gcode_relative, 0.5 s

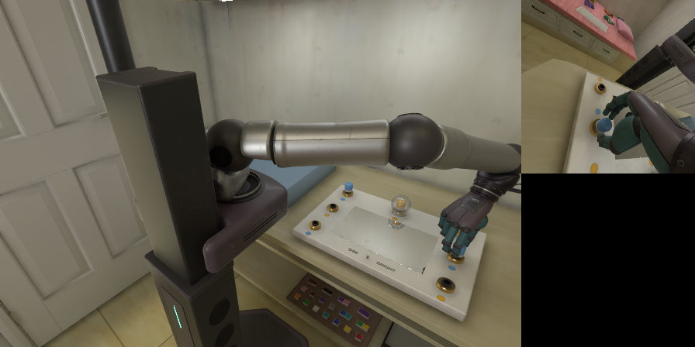R 392 -444 72, 1 0 -100, -93 37 -1, 35, tips 15 22 124, 24 72 125, 6 72 125, -10 41 66, -21 39 59. Base. Camera -309 -426 606, 64 59 -49, 65 -75 -5

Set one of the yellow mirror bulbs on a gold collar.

G91 G1 X2.3 Y16.0 Z34.4 A0.2 B-0.3 C24.6 S35.2
M100 (ring) 0.0 -0.9 0.3
